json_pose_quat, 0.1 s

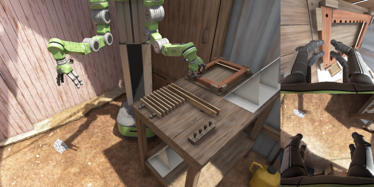R 542 -321 141, 0 0 -100, 15 99 0, 126, tips 18 -74 147, 18 74 147, -18 74 147, -18 -74 147. L 314 525 100, -39 40 -83, -58 59 56, 16, tips 19 16 147, 18 -16 147, -18 -16 146, -18 16 147. Base. Camera 1407 313 722, -79 -16 -59, -14 99 -7
{"right": {"position": [0.542, -0.321, 0.141], "rotation": [0.002, -0.076, -0.997, 0.002], "gripper": 0.126, "thumb": [0.018, -0.074, 0.147], "index": [0.018, 0.074, 0.147], "middle": [-0.018, 0.074, 0.147], "ring": [-0.018, -0.074, 0.147]}, "left": {"position": [0.314, 0.525, 0.100], "rotation": [0.111, 0.362, -0.886, -0.269], "gripper": 0.016, "thumb": [0.019, 0.016, 0.147], "index": [0.018, -0.016, 0.147], "middle": [-0.018, -0.016, 0.146], "ring": [-0.018, 0.016, 0.147]}, "base": [0.000, 0.000, 0.000]}

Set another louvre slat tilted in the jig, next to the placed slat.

{"right": {"position": [0.542, -0.321, 0.140], "rotation": [0.001, -0.076, -0.997, 0.001]}, "left": {"position": [0.356, 0.475, 0.099], "rotation": [0.102, 0.369, -0.892, -0.241], "gripper": 0.017, "index": [0.018, -0.017, 0.147]}}
